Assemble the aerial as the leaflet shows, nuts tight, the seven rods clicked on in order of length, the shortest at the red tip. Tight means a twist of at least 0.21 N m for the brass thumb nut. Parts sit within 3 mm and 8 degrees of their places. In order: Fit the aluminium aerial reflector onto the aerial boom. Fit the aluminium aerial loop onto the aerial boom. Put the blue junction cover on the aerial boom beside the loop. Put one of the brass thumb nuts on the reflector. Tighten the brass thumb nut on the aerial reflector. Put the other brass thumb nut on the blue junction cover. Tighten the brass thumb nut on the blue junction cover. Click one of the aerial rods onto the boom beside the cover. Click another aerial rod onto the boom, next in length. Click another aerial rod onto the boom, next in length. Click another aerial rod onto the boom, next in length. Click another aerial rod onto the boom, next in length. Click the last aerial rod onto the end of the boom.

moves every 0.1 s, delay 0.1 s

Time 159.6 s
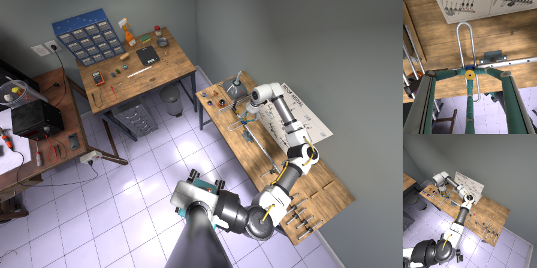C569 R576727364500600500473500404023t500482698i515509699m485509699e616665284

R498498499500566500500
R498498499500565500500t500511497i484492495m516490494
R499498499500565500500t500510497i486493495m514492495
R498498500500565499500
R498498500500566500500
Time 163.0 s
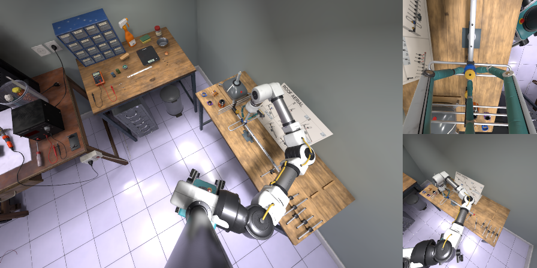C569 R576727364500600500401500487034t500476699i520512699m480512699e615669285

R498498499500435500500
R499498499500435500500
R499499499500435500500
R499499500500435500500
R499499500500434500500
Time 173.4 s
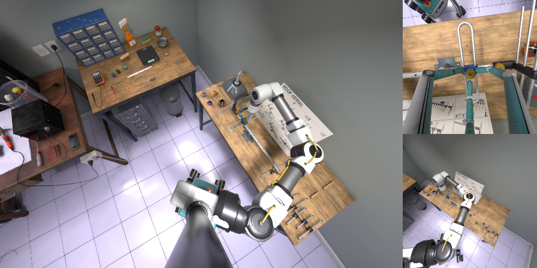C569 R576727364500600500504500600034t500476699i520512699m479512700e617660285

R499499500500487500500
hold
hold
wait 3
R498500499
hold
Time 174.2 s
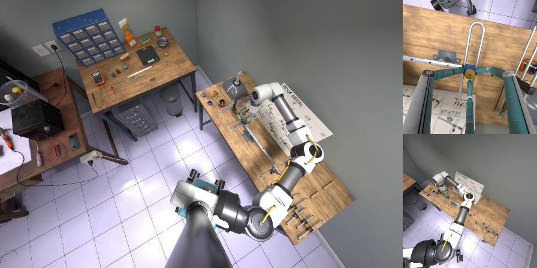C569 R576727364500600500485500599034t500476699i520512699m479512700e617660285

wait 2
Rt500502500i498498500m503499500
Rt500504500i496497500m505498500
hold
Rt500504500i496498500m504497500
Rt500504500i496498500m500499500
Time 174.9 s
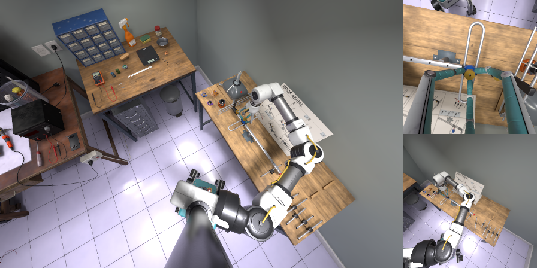C569 R576728364500600500485500599027t500480699i517510699m483510700e617660285

Ri499500500
Rt500504498i493496497m508495497
Rt500509497i487492495m516491495
R499499500500504500500t500510496i485491494m517491494
R499498499500523500500i485492495
R499498499500545500500m514491495
R499498499500560499500i484493495
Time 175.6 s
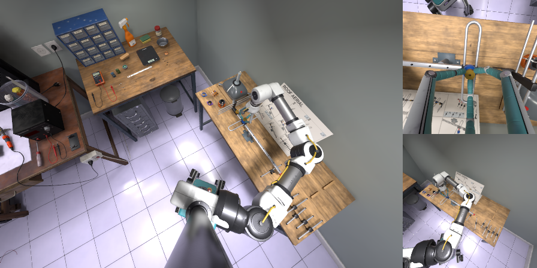C569 R576728364500600500500500600022t500483698i516508699m486510699e617660285

R498498499500565499500
R498498499500566500500
R499498499500567500500
R499498499500567500500
R499498499500567500500
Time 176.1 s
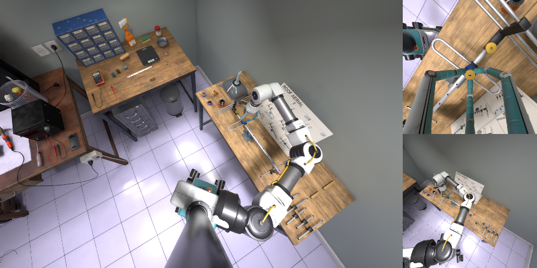C569 R576728364500600500584501554022t500482698i516508699m485509699e616661285

R499498499500567500500t500511497i482492494m516489494
R499498499500567500500t500509497i484493494m514490494
R499499499500567499500t500511497i482492494m516490494
R498499499500566499500t500511497i483493494m515491494
R498498499500566500500t500513496i482492493m517490493
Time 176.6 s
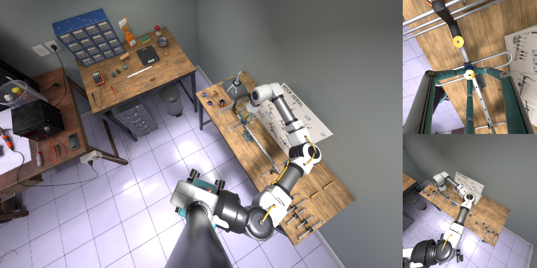C569 R576728364500600500589500455022t500482699i515508699m485509699e616663284

R499498499500567500500t500514496i479491492m519488492
R499498499500567500500t500512496i481492493m517489493
R499498499500567499500t500510497i484493494m515490494
R498498499500567499500t500511497i483492494m516490494
R499498499500567500500t500512496i482492493m517490493
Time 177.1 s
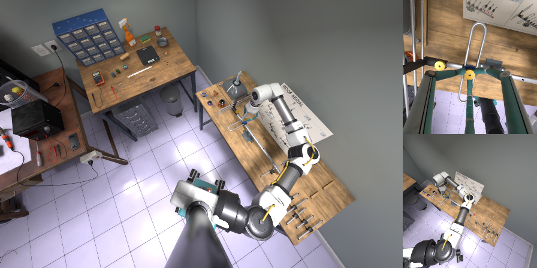C569 R576728364500600500508500400022t500482699i515508699m485508699e616665284

R499499499500566500500t500513496i481491493m519489493
R499499499500566500500t500515495i479490491m520488491
R499498500500567499500i479490492m521488491e497509501
R499498500500567500500
R499498499500567500500
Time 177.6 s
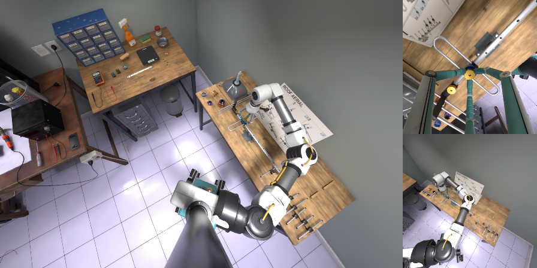C569 R576728364500600500419500442022t500483698i515508699m485509699e616667284

R499498499500567500500
R498498499500567499500
R498498499500567499500
R498498499500566500500
R499498499500563500500
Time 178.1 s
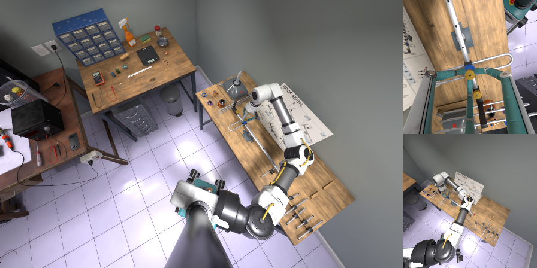C569 R576728364500600500408500540022t500483698i515509699m485509699e615670285

R499498499500544500500
hold
hold
R499498499500501500500
hold
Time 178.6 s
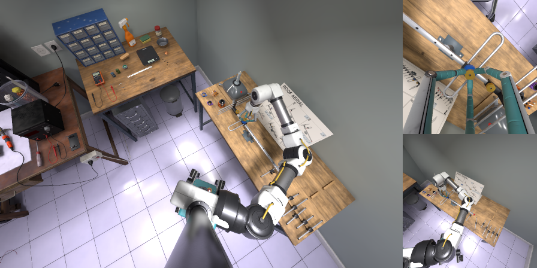C569 R576728364500600500438500578022t500483698i515509699m485509699e614672285

Rt500510497i484492494m516490494
Rt500503499i495497498m505497498
Rt500499500i501500500m499500500
Rt500499500i501501500m499501500
Rt500498500i501501500m499501500
Rt500498500i501501500m499501500
Rt500497500i502501500m498501500
R498499500t500499500
Rt500499501i503501500m497501500
Rt500499501i502501500
R499499499500496500500t500498501
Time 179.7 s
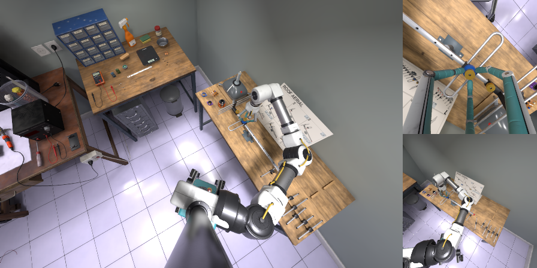C569 R576728364500600500438500578032t500478699i520511699m480512700e614672285

R499498499500477500500
R499497499500456500500
R499497500500440500500t500499500
R499498499500435500500
R499499499500434500500
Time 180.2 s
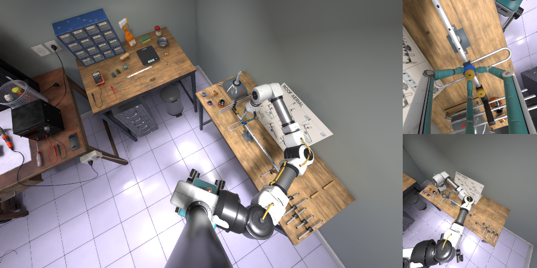C569 R576727364500600500406500535035t500476700i521512700m479512700e615671285

R498499499500434500500
R498499500501433500500
R499499500501433500500
R499498499500433500500
R499498499500434499500
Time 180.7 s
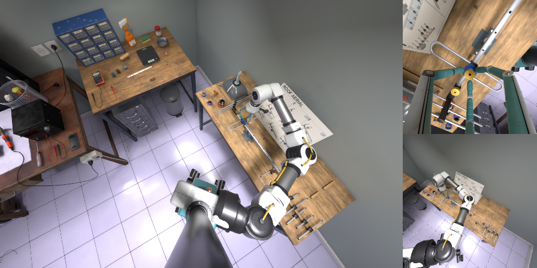C569 R576727364500600500422500438035t500476700i521512700m479512700e615668285

R499499499500434500500
R499499499500433500500
R499499499500433500500
R499498500501433500500
R499499500500434500500
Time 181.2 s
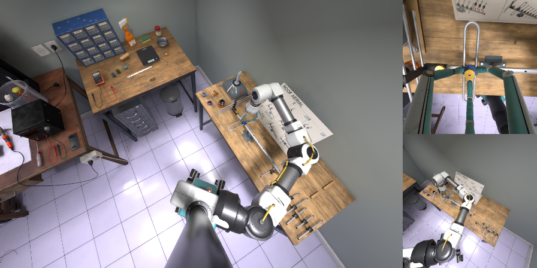C569 R576727364500600500513500401035t500476700i521512700m479512700e616665285

R499499499500434500500
R498499499500433500500
R498498499500433500500
R499498499500433500500
R499498500500434500500
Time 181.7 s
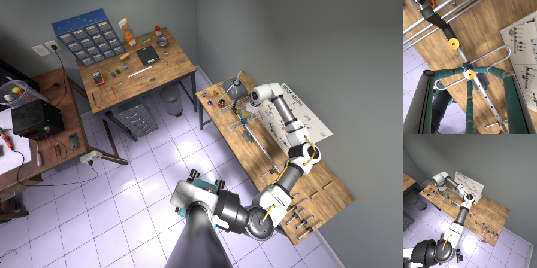C569 R576727364500600500592500460035t500476700i521512700m479512700e616663285

R499499500500434500500
R499499500500433500500
R498499499500433500500
R499499499500433500500
R499499499500434500500
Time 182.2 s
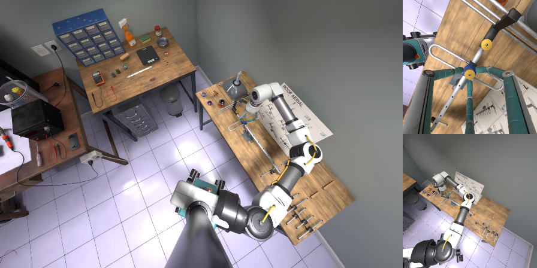C569 R576727364500600500582500558035t500476700i521512700m479512700e616661285

R499499499500434500500
R498499500500433500500
R498500500500437500500
R498500500500456500500
R499500499500478500500
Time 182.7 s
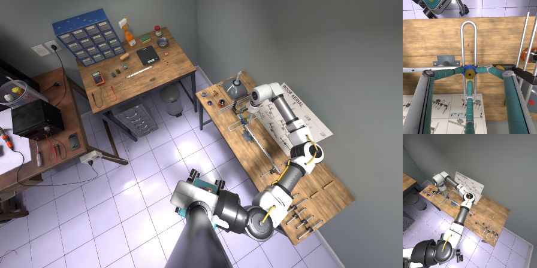C569 R576728364500600500496500600035t500476700i521512700m479512700e617660285

R499499499
hold
hold
Rt500503500i497499500m503498500
Rt500505500i496498500m505497500
Rt500505500i496497500m505497500
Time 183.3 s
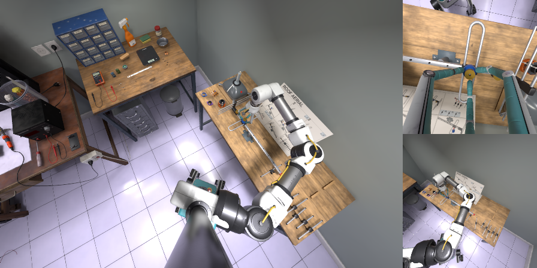C569 R576728364500600500485500599032t500478700i519511700m481511700e617660285

Rt500505500i496497500m505497500
Rt500505500i496497500m505497500
Rt500508497i490495496m510494496
Rt500524490i470483486m530483485
Rt500538482i454473472m547473471
R498498499500504500500t500541480i449471468m551470467
R498498500500523500500
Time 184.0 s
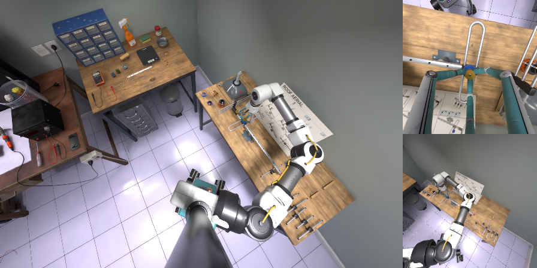C569 R576728364500600500485500599021t500484698i515508699m486509699e617660284

R498498500500545500500m549469468
R498498500500561500500t500539481
R498498500500567500500i449472468
R498498500500569500500
R499498500500569500500
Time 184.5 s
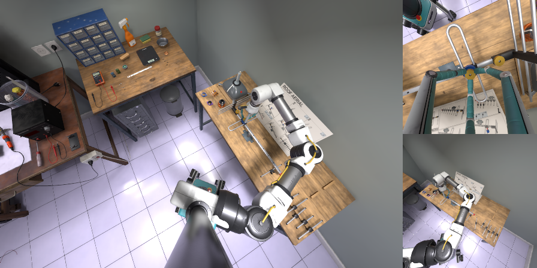C569 R576728364500600500548500588020t500484698i515508699m487509699e617661285

R499498500500569500500
R499498500500568500500
R499498500500568500500
R499498500500569500500
R500498500500569500500
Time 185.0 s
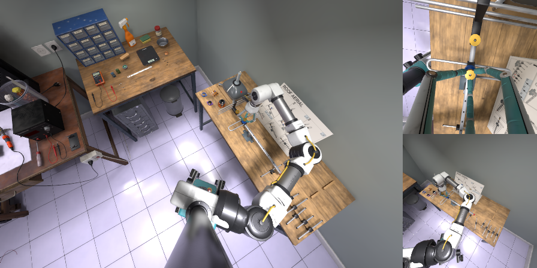C569 R576728364500600500600500502020t500484698i515509699m486509699e616662285

R500498500500569500500
R500498499500568500500
R500498499500568500500
R500498499500568500500t500539482i449472468m549468467
R499498499500569500500
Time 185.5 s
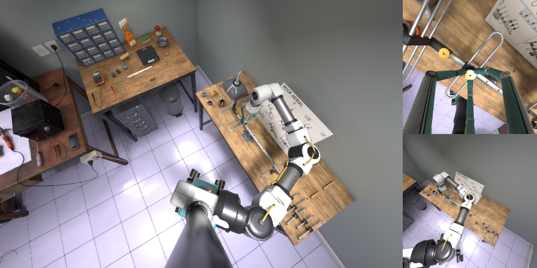C569 R576728364499600500551500414020t500484698i515509699m486509699e616664284

R499498499500569500500
R499498499500566499500
R499498499500552499500i451471468m551471467
R498498499500537500500
R499498499500526500500
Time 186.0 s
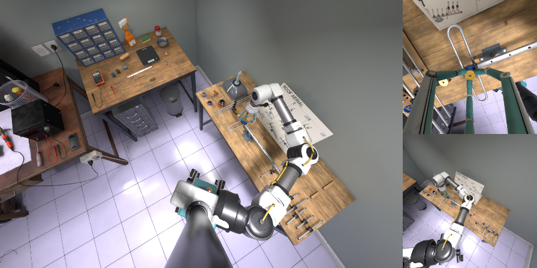C569 R576728364500600500455500411020t500485698i514510699m485508699e616666284

R499498498500522500500
R499498498500521500500
R499498498500521500500
R499498499500521500500
R498498499500521499500
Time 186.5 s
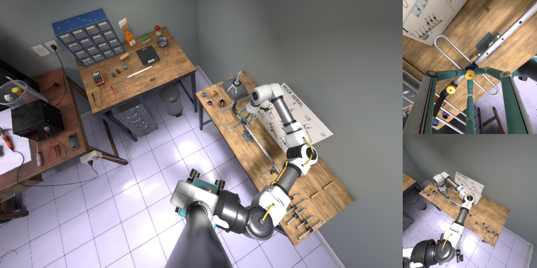C569 R576728364499600500426500433020t500484698i515509699m486509699e616667284

R498498499500521499500
R498498498500521499500t500538482i448473468m549467467
R499498498500520500500
R499498498500520500500
R499498498500521500500i447475468m547466467
